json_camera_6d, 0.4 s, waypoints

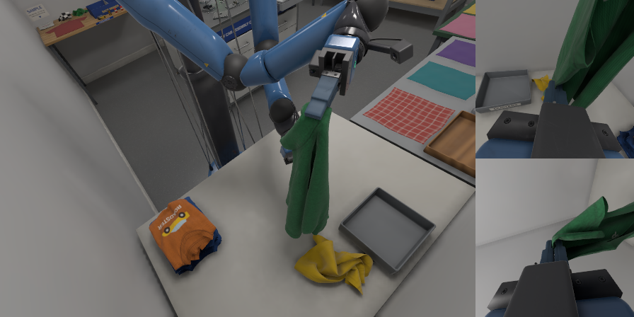R 133 -78 395, -46 88 -14, 34 32 88, 6. L 205 62 614, 33 90 -29, -94 33 -6, 3. Base. Camera 796, -16 -61 -78
{"right": {"position": [0.133, -0.078, 0.395], "rotation": [-0.822, -0.355, 0.445, 0.340, 0.322, 0.884], "gripper": 0.006}, "left": {"position": [0.205, 0.062, 0.614], "rotation": [-0.043, -0.291, -0.956, -0.943, 0.329, -0.058], "gripper": 0.003}, "base": [0.000, 0.000, 0.000]}

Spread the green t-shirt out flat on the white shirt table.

{"right": {"position": [0.132, -0.076, 0.394], "rotation": [-0.842, -0.336, 0.421, 0.328, 0.300, 0.896], "gripper": 0.005}, "left": {"position": [0.212, 0.052, 0.612], "rotation": [-0.068, -0.259, -0.964, -0.942, 0.334, -0.023], "gripper": 0.000}, "base": [0.000, 0.000, 0.000]}
